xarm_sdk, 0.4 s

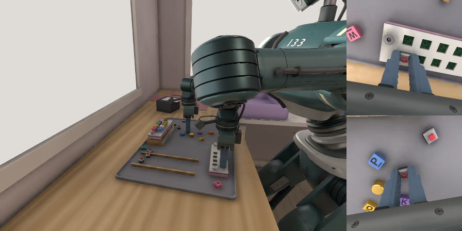R 406 -219 25, 0 0 -100, 7 -100 0, 13. L 279 73 39, 0 0 -100, -12 -99 0, 16. Base. Camera 376 629 390, 11 -94 -33, -99 -12 0
right.set_servo_cartesian([406.0, -219.1, 25.4, -179.8, 0.1, 3.8])
right.set_gripper_position(97)
left.set_servo_cartesian([279.4, 72.9, 39.2, 179.9, 0.1, -6.7])
left.set_gripper_position(120)
base.move(0.0, 0.0, 0.0)

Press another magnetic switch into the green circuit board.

right.set_servo_cartesian([405.4, -216.9, 45.6, -179.8, 0.1, 3.8])
right.set_gripper_position(0)
left.set_servo_cartesian([310.2, 70.4, 60.2, 179.9, 0.0, 2.2])
left.set_gripper_position(182)
